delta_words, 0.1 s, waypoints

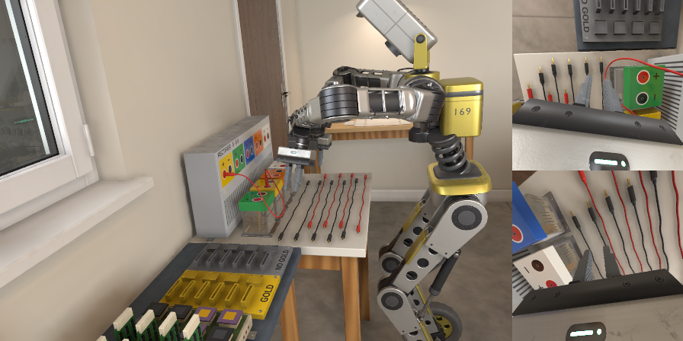R 191 459 1562, -3 98 22, 88 13 -45, 22. L 63 421 1187, -26 92 -28, -84 -7 53, 22. Base. Camera 579, -3 29 96, 99 11 0

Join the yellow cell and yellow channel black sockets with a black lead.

R right 8 down 26 away 24 tipaway 8 ccw 6 tipright 9 L right 11 down 45 away 2 tipnear 3 ccw 10 tipright 2 B500500500
